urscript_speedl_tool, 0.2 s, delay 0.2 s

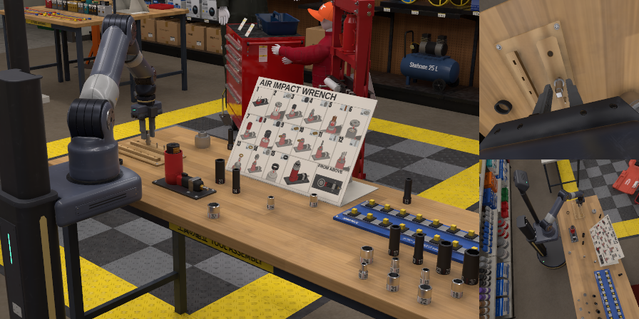R -339 775 2519, 1 100 0, 68 0 73, 29. Base. Camera 833, 0 33 95, 100 0 0

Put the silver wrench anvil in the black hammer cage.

speedl(in_tool([0.000, 0.000, 0.000, 0.00, 0.00, 0.00]), a=5)
rq_move(255)
set_base([0.000, 0.000, 0.00])
